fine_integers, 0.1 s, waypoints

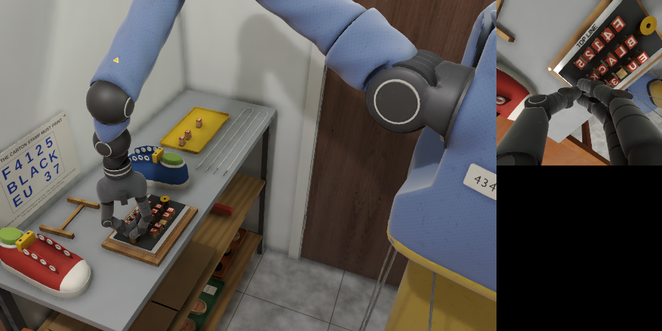R 416 -718 893, -1 0 -100, -83 56 0, 0, tips 0 -7 176, 15 6 177, -15 6 177. Base. Camera 856 -39 1670, -64 -47 -60, -61 80 2
41564,-71804,89289,14639,-27733,-13,0,0,-726,17556,1517,577,17705,-1517,563,17689,0,0,0

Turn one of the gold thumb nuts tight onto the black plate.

41679,-71638,89228,18008,-25691,-25,0,0,-728,17557,1517,673,17773,-1517,689,17770,7,3,1
